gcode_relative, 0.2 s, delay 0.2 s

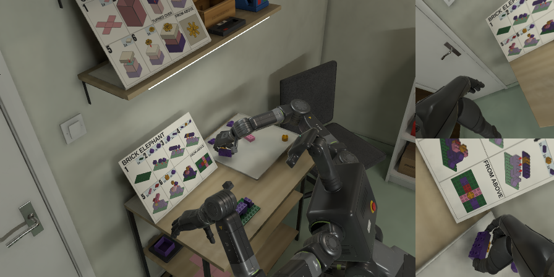R 660 -209 834, 3 -32 -95, 99 10 0, 38, tips 15 9 124, 15 82 125, 6 44 67, -10 40 60, -21 39 54. L 500 412 1015, 0 0 -100, -100 0 0, 96, tips 15 12 123, 21 -106 124, 4 -106 125, -13 -107 122, -28 -104 102. Base. Camera 77 1090 2001, 36 -71 -61, -91 -41 -7

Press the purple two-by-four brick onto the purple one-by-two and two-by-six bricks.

T1 G91 G1 X-29.7 Y-0.9 Z2.1 A9.9 B2.6 C8.3 S23.9
T1 M100 (middle) 0.0 0.0 -0.9
T2 G91 G1 X-0.2 Y-0.3 Z0.2
